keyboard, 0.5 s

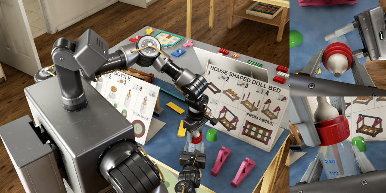R 164 1123 1067, 23 4 97, 97 0 -23, 59. L 161 1065 1061, 0 100 0, -77 0 -64, 57. Base. Camera 1197, -4 61 79, 100 6 0

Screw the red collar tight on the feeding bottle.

R> x14 L> f1 e53 x12
